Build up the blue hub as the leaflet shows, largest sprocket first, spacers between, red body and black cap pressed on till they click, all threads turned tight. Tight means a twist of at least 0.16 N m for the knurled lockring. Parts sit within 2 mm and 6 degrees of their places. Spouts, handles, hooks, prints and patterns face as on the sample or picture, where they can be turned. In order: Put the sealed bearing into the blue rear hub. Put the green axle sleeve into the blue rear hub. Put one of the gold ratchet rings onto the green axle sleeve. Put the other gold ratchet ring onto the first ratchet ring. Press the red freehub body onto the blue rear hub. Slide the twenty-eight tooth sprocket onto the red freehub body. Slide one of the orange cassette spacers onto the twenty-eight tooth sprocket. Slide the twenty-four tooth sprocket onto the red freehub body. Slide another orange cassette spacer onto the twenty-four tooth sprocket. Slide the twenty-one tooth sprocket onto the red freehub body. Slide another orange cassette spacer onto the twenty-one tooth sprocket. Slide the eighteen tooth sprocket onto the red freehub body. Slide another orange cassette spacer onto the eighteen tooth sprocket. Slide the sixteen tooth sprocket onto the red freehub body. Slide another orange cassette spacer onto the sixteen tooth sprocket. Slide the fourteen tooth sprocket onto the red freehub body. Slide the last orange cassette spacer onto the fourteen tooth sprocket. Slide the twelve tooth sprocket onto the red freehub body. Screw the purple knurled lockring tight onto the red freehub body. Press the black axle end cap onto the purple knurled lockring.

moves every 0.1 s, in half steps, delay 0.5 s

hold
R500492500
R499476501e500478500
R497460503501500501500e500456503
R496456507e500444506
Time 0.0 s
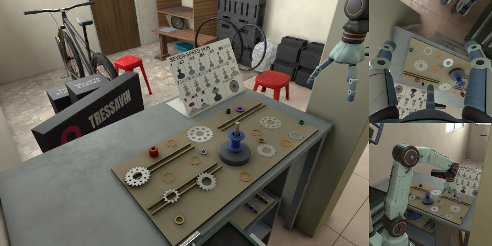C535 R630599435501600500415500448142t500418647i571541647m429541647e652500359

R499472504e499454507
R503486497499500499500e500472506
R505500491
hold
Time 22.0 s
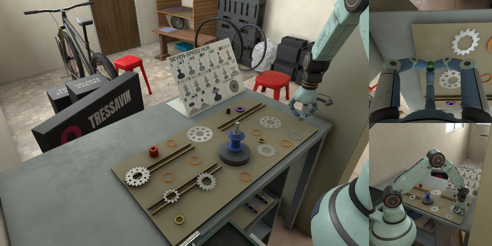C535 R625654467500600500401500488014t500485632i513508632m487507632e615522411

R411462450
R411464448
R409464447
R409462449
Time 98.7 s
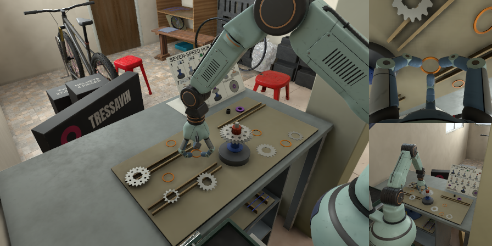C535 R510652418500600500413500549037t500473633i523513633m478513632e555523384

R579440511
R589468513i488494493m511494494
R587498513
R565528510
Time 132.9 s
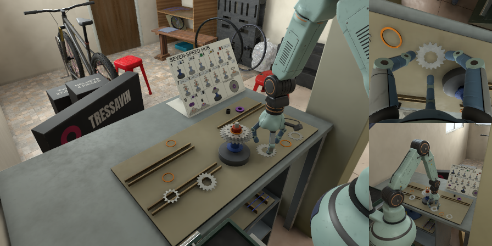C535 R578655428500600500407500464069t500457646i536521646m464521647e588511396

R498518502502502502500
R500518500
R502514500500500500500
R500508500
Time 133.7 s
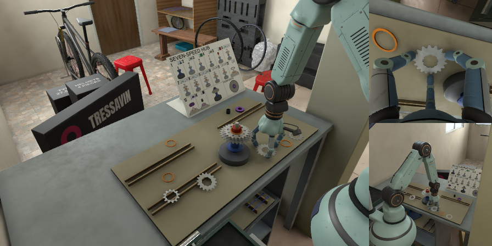C535 R578660428499600500406500465069t500457646i536521646m464521647e587515400

Rt500505500i496498500m505498500
Rt500505500m505497500
Rt500505500i496498500
Rt500505500i500501500m505497500
Rt500505500m505497500
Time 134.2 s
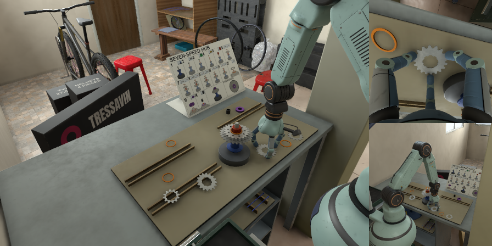C535 R577660428500600500407500464065t500461647i536520646m465520647e587515400

Rt500505500m501500500
Rt500505498i494496499m507495498
Rt500513495i483490495m517489493
Rt500521492i473484490m527483488
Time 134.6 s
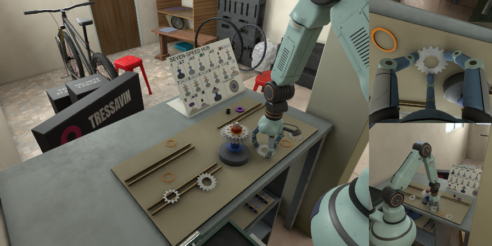C535 R577660428500600500407500464058t500465647i534519646m468519647e587515400

Rt500523491i471484488m529482486
hold
hold
R500498500
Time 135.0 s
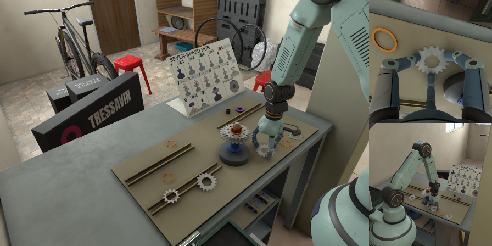C535 R578660428500600501407500464056t500468647i534520646m469519647e587515400

R500488500
R500472500
R498456500
R494434499
R488416497
R484406497
R482402498500502500500
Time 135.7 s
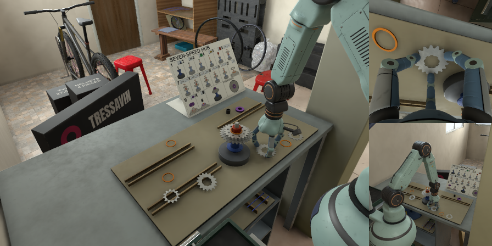C535 R577659428500600500407500464056t500468647i534520646m469519647e587514399

R476402497
R468408495
R448422493500502502500
R426442490500504502500
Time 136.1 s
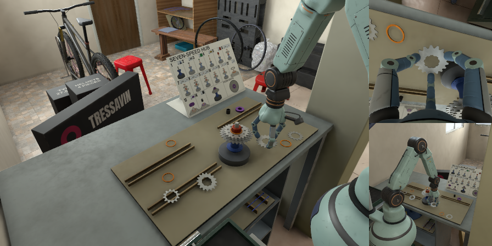C535 R576645427500600501407500464056t500468647i534520646m469519647e590505389

R412468489498504500500
R408492488498506500500
R423518489
R444534492500502502500
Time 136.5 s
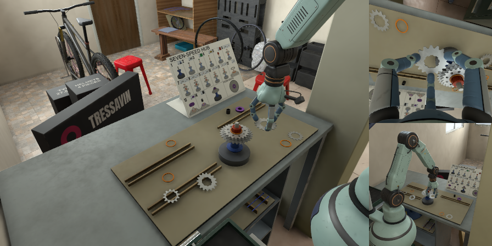C535 R572627427500600501406500465056t500468647i534520646m469519647e594496374

R470534496500502502500
R490526500
R498514500
R500506500
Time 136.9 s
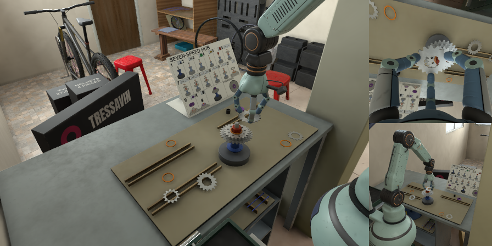C535 R556616425500600501405500468056t500468647i534520646m469519647e590495370

hold
hold
hold
R502502500
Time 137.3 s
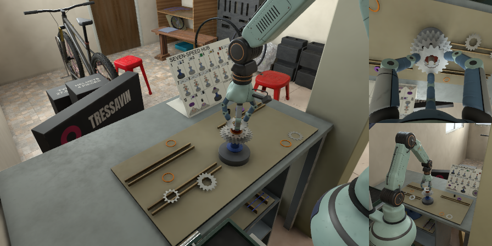C535 R546623423500600501405500470056t500468647i534520646m469519647e584499374

R502506500
R500510500
R500512500
R500512500
R500510500
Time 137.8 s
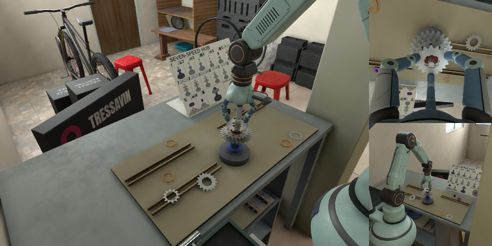C535 R545623423499600501405500470056t500468647i534520646m469519647e584499375

R500510500
R500510500
R500510500
R500510500
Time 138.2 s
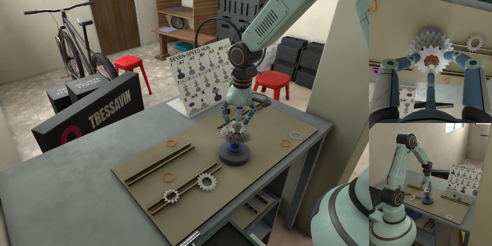C535 R546626423500600500405500470056t500468647i534520646m469519647e583500376

hold
R500502500
hold
hold
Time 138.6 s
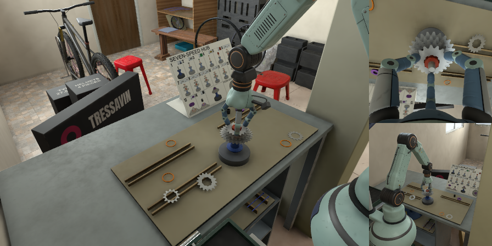C535 R546628423499600501405500470056t500468647i534520646m469519647e582501377

Rt500520492i473485490m526484488
Rt500509497i484491496m514491495
Rt500495500i497499500m500499499
Rt500490500i502502500m494502500
Rt500489500i503502500m494503500
Rt500494500i503502500
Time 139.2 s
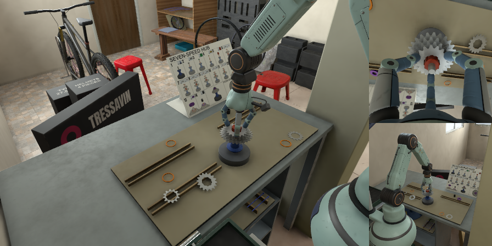C535 R546629423499600501405500470056t500468647i534519646m469519647e581501378

Rm498501500
hold
R500496500
R500486500
R500470500
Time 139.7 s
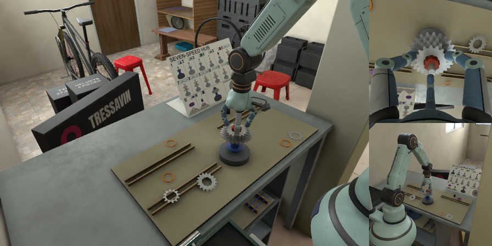C535 R546629423499600501405500470065t500459647i535520646m465520647e581501378

R500454500
R500452500
R500464500
R500480500
R500492500
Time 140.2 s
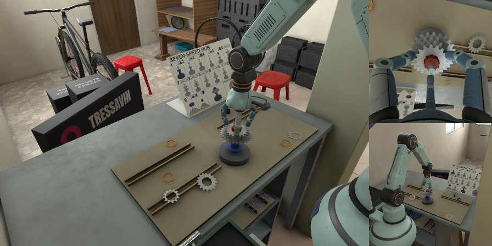C535 R546628424499600501405500470069t500457647i537521646m464521647e582501377

hold
hold
hold
Rt500498501i502501501m498501501
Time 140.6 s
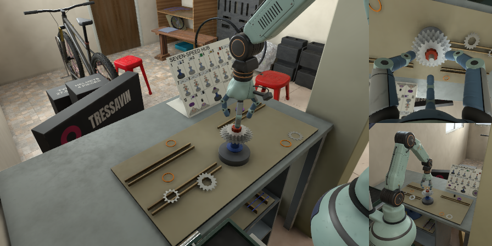C535 R546619423499600501405500470069t500457647i537521646m464521647e586497372

Rt500489503i510506503m490506503
Rt500476503i522513503m478513503
Rt500470500i529516499m471517499
Rt500475498i524514497m476514497
Rt500484497
Rt500491498
